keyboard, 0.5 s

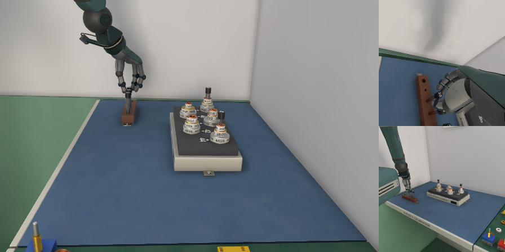R -174 266 1062, 0 100 0, 68 0 73, 23, tips 15 28 124, 24 66 125, 6 66 126. Camera 356, 2 34 94, 100 -5 0

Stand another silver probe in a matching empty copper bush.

> x23 thumb 0 3 0 index 0 -7 0 middle 0 -6 0
